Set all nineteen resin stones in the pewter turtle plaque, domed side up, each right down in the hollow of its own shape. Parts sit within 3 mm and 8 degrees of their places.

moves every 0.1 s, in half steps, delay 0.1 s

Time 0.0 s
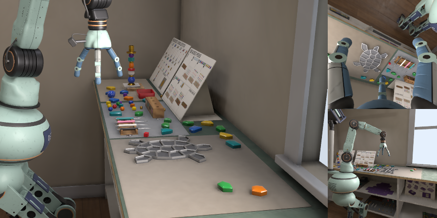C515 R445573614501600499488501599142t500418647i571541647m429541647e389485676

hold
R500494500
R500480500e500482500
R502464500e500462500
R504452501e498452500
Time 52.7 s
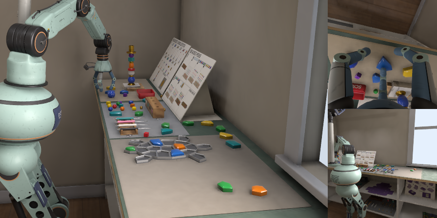C515 R422633839500600500512500599065t500461646i534519646m465524648e400523768

hold
hold
R505492503500498500500m500498499
R513486507500494500500
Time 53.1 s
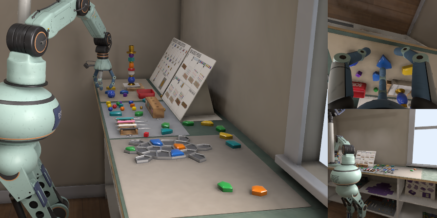C515 R422631839500600500512500599063t500461646i534519646m466521647e400522768

R524486512500488500500
R534492519500482500500
R538502522500482500500
R531512518500484500500
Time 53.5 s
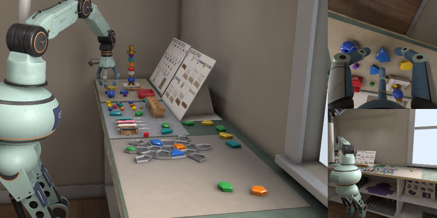C515 R428629842500600500502500600063t500461646i534519646m466519646e402525768

R518512511500490500500
R507506504
R502504500
hold
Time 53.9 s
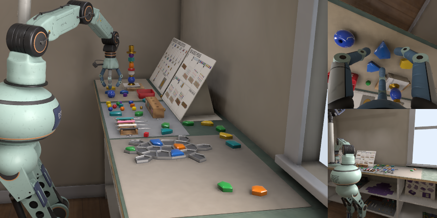C515 R431631844500600500496500600063t500461646i534519646m466519646e404531770

hold
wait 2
R500514500t500504500i496498500m504498500
R500528500500502500500
R502532500t500504500i496498500
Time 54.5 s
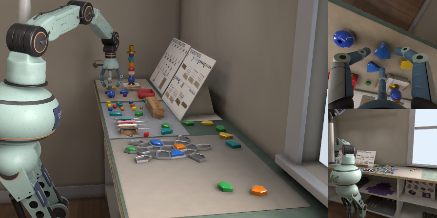C515 R431632844500600500496500600062t500461646i533519646m466519646e404532770

R501530502t500501500
R500522502t500505499i494496498m506497498
R498512500t500501500i498499500m502499500
Rt500504499i495497499m506497499
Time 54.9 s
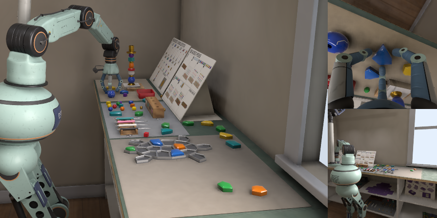C515 R431638844500600500497500600053t500465646i529517646m470517646e404537771

R500502500t500499501i502501501m499501501
hold
Rt500508501i497498501m502498501
Rt500504500i497498501m503498501
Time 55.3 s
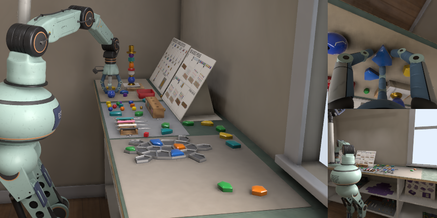C515 R431639844500600500497500600048t500467646i527516646m473516646e404537771

Rt500505500
Rt500504500i496498500m504498500
Rt500501499i498499499m502499499
Rt500505499i494497498m506497498
Rt500506498i491495497m509495497
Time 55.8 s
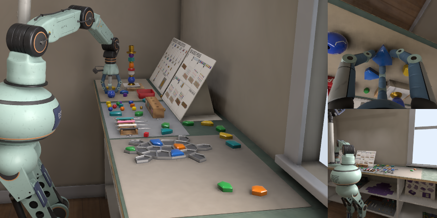C515 R431639844500600500497500600039t500473646i524514647m476514647e404537771

Ri492495497m508495497
R500498500t500506498i492495497
R500490500
R500480500
R500472500
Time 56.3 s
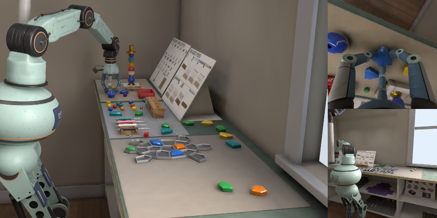C515 R431637844500600500497500600037t500474646i523513646m477513646e404537771

R500470500
R500474500
R500484500
hold
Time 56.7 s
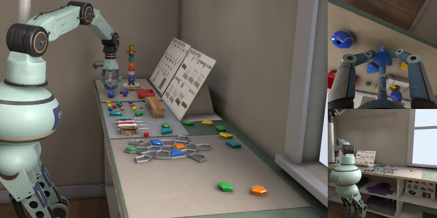C515 R431632844500600500497500600037t500474646i523513646m477513646e404532770

hold
hold
R504484491500502500500
R510468478500506500500
R521458448500512500500
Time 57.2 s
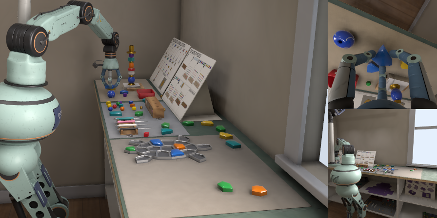C515 R431630843500600500498500600037t500474646i523513646m477513646e404531769

R533460419500516500500
R544474400500520500500
R546490390500522502500
R547498386498524501500
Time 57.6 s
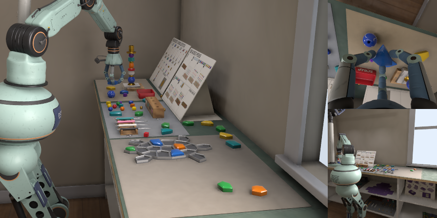C515 R438623828500600501509499600037t500474646i523513646m477513646e408513760

R548500384498524500500
R546500384498524500500
R545500386498524500500
R545500387498522500500
